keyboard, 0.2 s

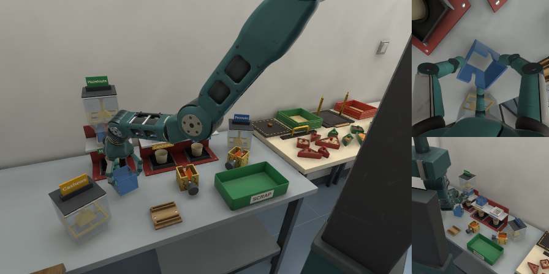R -281 530 645, 0 100 0, 69 0 -72, 75, tips 0 -42 152, 42 24 152, -41 24 152. Base. Camera 611, 2 49 87, 100 -4 0

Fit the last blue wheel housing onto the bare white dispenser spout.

> r2 x15 middle 1 0 0
